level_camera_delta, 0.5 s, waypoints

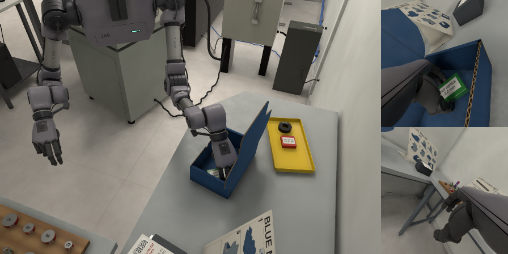R -461 812 651, 12 94 -31, 30 -33 -89, 54, tips 15 12 124, 24 81 125, 5 81 125, -11 40 66, -27 37 59. L 121 877 629, 11 99 -1, -25 3 97, 46, tips 15 -15 124, 23 -76 125, 5 -76 125, -12 -42 56, -28 -39 52. Base. Camera 1695, 1 71 70, 100 -1 0

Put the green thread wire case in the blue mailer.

R500500500500500500499t500500500i500500500m500500500r500500500l500500500 L500500500500500500517t500509500i501493500m500491500r500503506l500501504 B500500500
